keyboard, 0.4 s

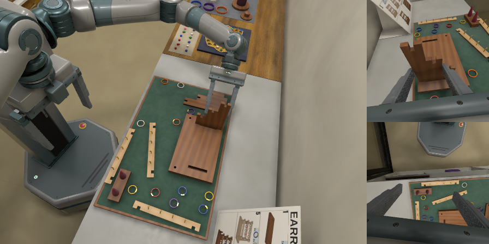R -251 508 307, 0 100 0, 46 0 89, 128. L 180 709 496, -19 64 -74, -97 0 26, 71. Base. Camera 828, 6 84 53, 100 -7 0

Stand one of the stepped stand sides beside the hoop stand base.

L> f1 x10
